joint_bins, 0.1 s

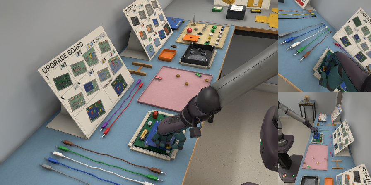R joints -78 24 -46 117 -7 15 40, 443 253 27, -2 -1 -100, 99 12 -2, 11, tips 17 29 107, 17 65 108, 6 44 73, -10 40 64, -22 39 59. Torso joints 596. Base. Camera 275 859 693, 33 -75 -57, -92 -39 -3

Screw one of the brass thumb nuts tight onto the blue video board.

152 124 151 128 132 125 107 29 128 128 128 128 128 128 128 128 128 128 128 129 128 128 128 128 128 128 128
